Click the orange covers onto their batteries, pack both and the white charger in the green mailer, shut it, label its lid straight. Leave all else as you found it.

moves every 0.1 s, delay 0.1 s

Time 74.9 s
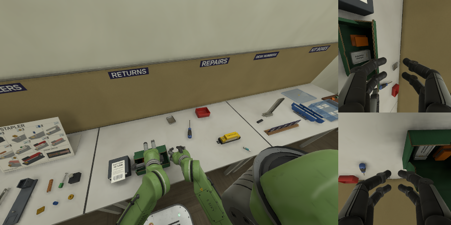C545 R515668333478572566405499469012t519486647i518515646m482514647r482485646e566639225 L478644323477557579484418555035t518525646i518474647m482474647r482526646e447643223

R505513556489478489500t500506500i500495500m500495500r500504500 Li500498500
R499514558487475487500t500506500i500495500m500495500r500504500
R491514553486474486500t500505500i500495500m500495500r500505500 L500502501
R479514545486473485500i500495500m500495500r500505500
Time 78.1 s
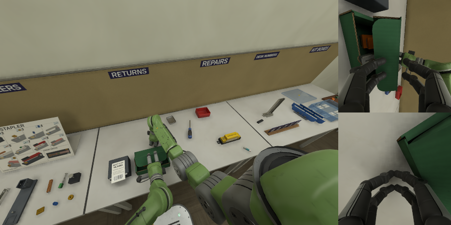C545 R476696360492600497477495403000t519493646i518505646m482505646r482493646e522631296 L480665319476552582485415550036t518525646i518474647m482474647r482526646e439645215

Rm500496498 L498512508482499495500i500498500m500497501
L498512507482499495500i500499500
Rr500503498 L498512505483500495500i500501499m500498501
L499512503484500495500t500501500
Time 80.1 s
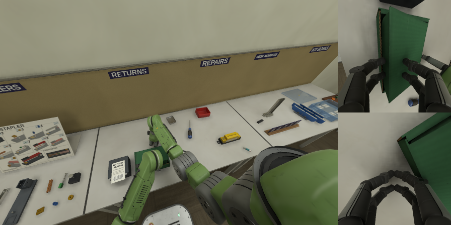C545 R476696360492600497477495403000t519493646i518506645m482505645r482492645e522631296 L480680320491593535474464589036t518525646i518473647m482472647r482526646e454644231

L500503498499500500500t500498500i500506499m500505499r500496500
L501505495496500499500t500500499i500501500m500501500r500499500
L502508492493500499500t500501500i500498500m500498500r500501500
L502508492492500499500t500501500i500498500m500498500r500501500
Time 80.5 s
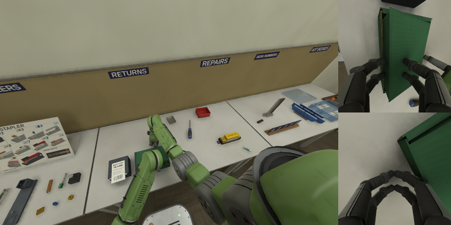C545 R476697360492600497477495403000t519493646i518506645m482505645r482492645e522631296 L480681319491594532474467590037t518526646i518473647m482473647r482527647e455644231

R501501498 L502508493492500498500t500501500
Ri500498499 L501508495493500498500
L501508496493499498500
L500509497493499499500r500496499
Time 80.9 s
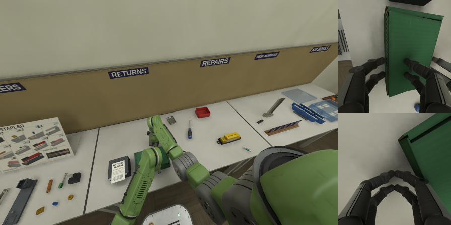C545 R476697359492600497477495403000t519493646i518507645m482505645r482492645e522632295 L481684316494597523473476593039t518527646i518472647m482471647r482531647e455643233

L500508498495500499500r500495499
L500506498r500494499
hold
Rt500502499i500497499 Lr500494499
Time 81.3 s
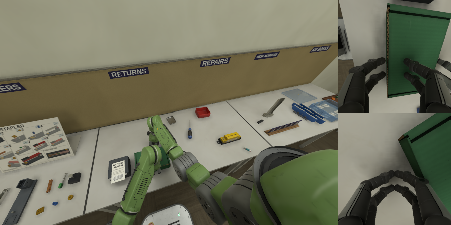C545 R476697359492600497477496403000t519493646i518507645m482505645r482492645e522632295 L481686316496598518472481594039t518527646i518472647m482471647r482530646e456643235

hold
R500497501t500503499 L500498498r500493499
R499490504 L499487498r500494500
R498481507 L497477500501500501500t500497501i500505500m500505500r500498501
R498471505 L493476503506500502500t500496501i500506500m500506500r500497501
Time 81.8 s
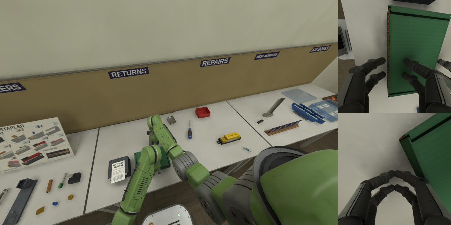C545 R476696360492600497477496403000t519494646i518507646m482505645r482492645e522631296 L480685316496598517472482594039t518527646i518471647m482471647r482525645e456642235

R500463502 L489481504512499504500t500496501i500506500m500506500
R502457499 L485486506516499505500t500497499i500505498m500505498r500496499
R508457495500499499500t500501499i500498499m500498499r500502499 L483489507518500506500t500485494i500522492m500522492r500480492
R521466488501498497500t500492501i500507501m500507501r500494501 L482491508518500506500t500499500i500501500m500502500r500499500
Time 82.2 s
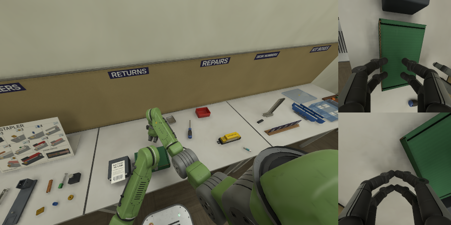C545 R476683362491600498477496403000t519494646i518507646m482505645r482492645e521627297 L477676318492595529473470591030t518523647i518477647m482477647r482522646e454642231

R532479482502497496500t500480501i500519502m500519502r500483502 L482491508518500506500r500504502
R537488479502496495500t500477500i500523501m500523501r500479501 L482492508519499506500
R535493480501496495500t500484500i500517500e517498477 L483492508519499505500e494504485
R527496484501497496500 L483492509519500505500
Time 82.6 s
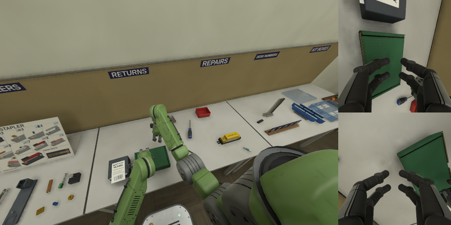C545 R487670356496600501481500402029t519477647i518521647m482520647r482479647e527627290 L467671323483581556477442578024t518521647i518480646m482481646r482519646e450645220

R517498490t500499500i500502500m500503500r500497500 L482491509519500506500
R508500495 L481492509519499506500
L482493508518499505500
Rt500501500 L485494507516500505500
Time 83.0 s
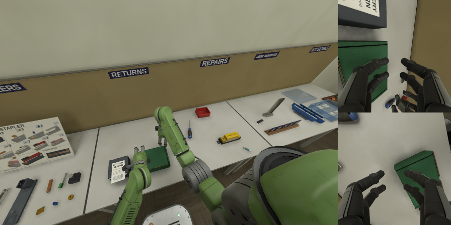C545 R495669351499600502483502401043t519470646i518529647m482529647r482471647e531627285 L459667328477562575482421559026t518521647i518479647m482480647r482521647e446646211

Rr500501500 L489494505512500504500
Rt500501500i500499500m500499500
hold
hold
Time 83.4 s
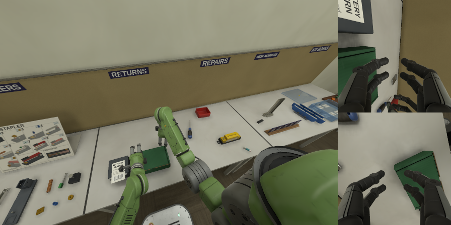C545 R496669351499600502483502401042t519471646i518529647m482529647r482471647e531626285 L454665331474547584486412545026t518521647i518479647m482479647r482521647e445646206

hold
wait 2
B495504499
B485512497
B478519495
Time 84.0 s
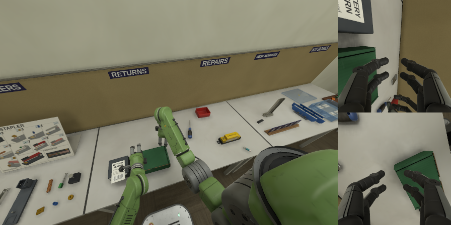C545 R495669351499600502483501401041t519471646i518528647m482528647r482472647e531626284 L454665331474547584486412545026t518521647i518479647m482479647r482521647e445646205

B480518495
B489510498
hold
hold
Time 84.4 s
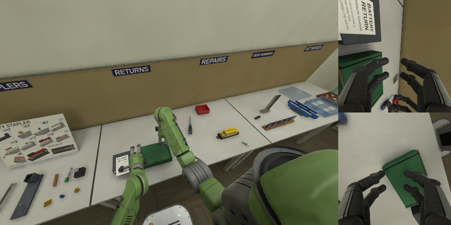C545 R496668352500600503483503401041t519471646i518528647m482528647r482472647e533627288 L455664332474546585486411544026t518521647i518479647m482479647r482521647e446646209

hold
hold
hold
hold
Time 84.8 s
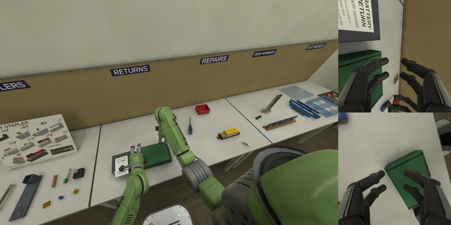C546 R495670351499600501483501401041t519471646i518528647m482528647r482472647e531626283 L454665330474547584486412545026t518521647i518479647m482479647r482521647e445646205

hold
hold
hold
L499503492
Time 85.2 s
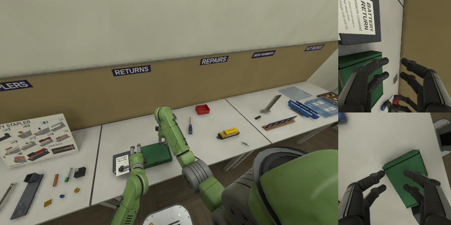C545 R496669352499600502483502401041t519471646i518528647m482528647r482472647e532627286 L455665331474547584486412545026t518521647i518479647m482479647r482521647e446646207

L496507480
L492510468
L489512460
L487516457
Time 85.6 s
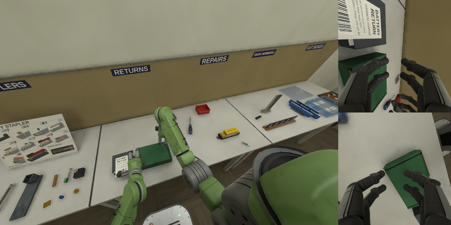C545 R495669351499600502483501401041t519471646i518528647m482528647r482472647e531626284 L452667323474547584486412545026t518521647i518479647m482479647r482521647e442643198

L485518457
L482519459500499500500
L481520462
L481519467
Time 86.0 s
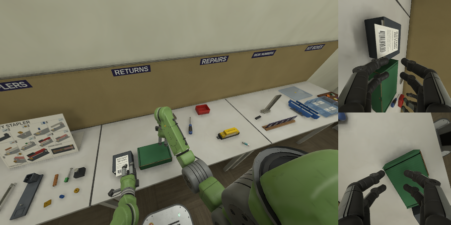C545 R496669352499600502483502401041t519471646i518528647m482528647r482472647e531626285 L446675305474547584485412545026t518521647i518479647m482479647r482521647e435635182

L482518473
L487516486
L493511500
L496506505500500501500
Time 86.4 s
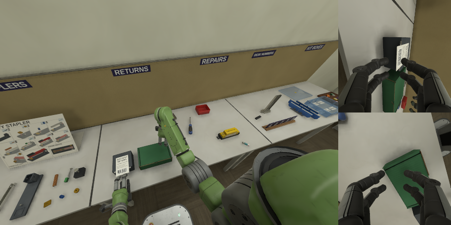C545 R496669351499600502483502401041t519471646i518528647m482528647r482472647e532626285 L439682295473547584485412545026t518521647i518479647m482479647r482521647e443628170

L498503504
hold
hold
hold
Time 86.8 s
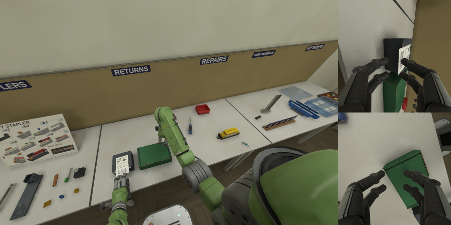C545 R495669351499600502483502401041t519471646i518528647m482528647r482472647e531626285 L437685296473547584486412545026t518521647i518479647m482479647r482521647e447630171

hold
hold
hold
hold
hold
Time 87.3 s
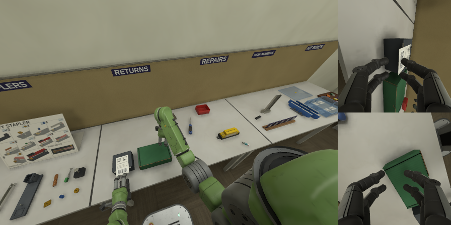C545 R495669351499600502483502401041t519471646i518528647m482528647r482472647e531626285 L437685296473547584486412545026t518521647i518479647m482479647r482521647e447629171

L501500500
hold
L501500499
hold
